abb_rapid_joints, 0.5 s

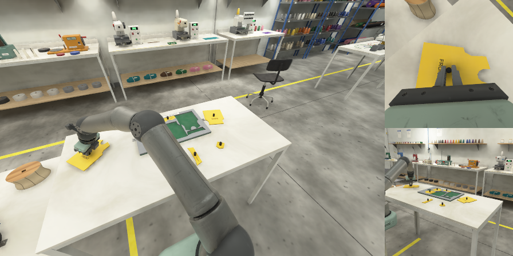R joints -13 57 31 64 -20 39 -15, 680 406 28, 26 37 -89, 82 -58 0, 13. Torso joints 472. Base. Camera 9 115 631, 68 -31 -67, -41 -91 0
MoveAbsJ [-13.4,56.9,31.2,64.2,-20.5,39.4,-15.4], vmax, fine, tool0;
g_MoveTo 13.0;
Set_torso [472.3];
Set_base [0.0,0.0,0.0];

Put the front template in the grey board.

MoveAbsJ [-12.1,50.9,30.2,66.5,-18.9,41.4,-11.4], vmax, fine, tool0;
g_MoveTo 0.0;
